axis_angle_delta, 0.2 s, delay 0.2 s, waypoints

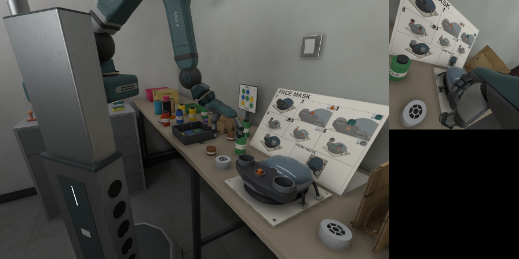R 140 -453 150, 3 -3 -100, 11 -99 4, 54, tips 15 14 124, 21 83 125, 4 83 125. Base. Camera -492 -613 420, 85 38 -36, 40 -92 -3

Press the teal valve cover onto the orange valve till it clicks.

position: 7.3 7.3 -0.3; rotation: 0.00 -0.15 0.99 10.0; gripper: 5.5; thumb: 0.0 -0.2 0.0; index: 0.0 -0.1 0.0; middle: 0.0 -0.2 0.0
base: 0.0 0.0 0.0
